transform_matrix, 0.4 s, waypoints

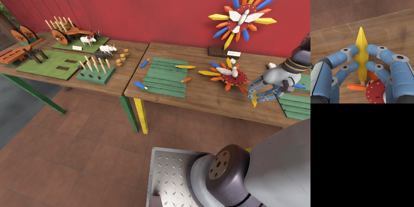R 648 -233 928, 1 -1 -100, 31 95 -1, 14, tips 18 -14 146, 18 16 146, -18 14 146, -18 -15 146. Base. Camera 306 197 1299, 56 6 -83, 10 -100 0
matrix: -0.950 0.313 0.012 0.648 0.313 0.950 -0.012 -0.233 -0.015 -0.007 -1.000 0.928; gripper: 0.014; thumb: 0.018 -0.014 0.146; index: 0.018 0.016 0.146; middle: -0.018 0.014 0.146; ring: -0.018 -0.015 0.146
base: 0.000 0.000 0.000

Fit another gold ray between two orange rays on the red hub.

matrix: -0.990 0.141 0.010 0.651 0.141 0.990 -0.002 -0.186 -0.011 0.000 -1.000 0.900; gripper: 0.000; thumb: 0.018 0.011 0.132; index: 0.018 -0.020 0.124; middle: -0.018 -0.022 0.123; ring: -0.018 0.021 0.124
